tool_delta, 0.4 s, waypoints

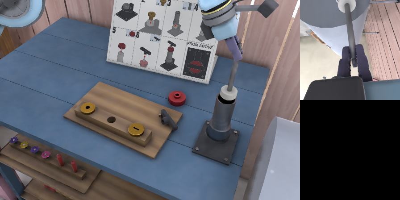R 184 349 508, 49 86 -16, 30 1 95, 11. Camera 1483, -1 69 72, 100 1 0

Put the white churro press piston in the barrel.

R530501547500500500489
